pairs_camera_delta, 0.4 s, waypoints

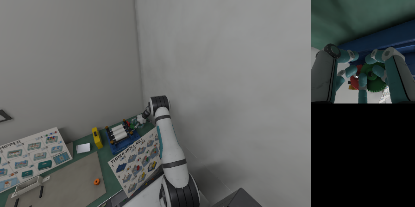R -199 218 1057, -60 64 48, -61 2 -79, 40, tips 0 -28 143, 19 -6 141, 17 22 142, -18 23 142, -20 -6 141. Base. Camera 906, 0 -80 -60

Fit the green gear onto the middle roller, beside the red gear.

position x=-8 y=+4 z=-5 rotation rx=+0.0 ry=+0.0 rz=-0.1 grip=+32 thumb thumb_x=+0 thumb_y=-12 thumb_z=+4 index index_x=+18 index_y=-6 index_z=+6 middle middle_x=+10 middle_y=+17 middle_z=+6 ring ring_x=-9 ring_y=+16 ring_z=+6 little little_x=-18 little_y=-6 little_z=+5 | base forward=+0 left=+0 turn_left=+0.0
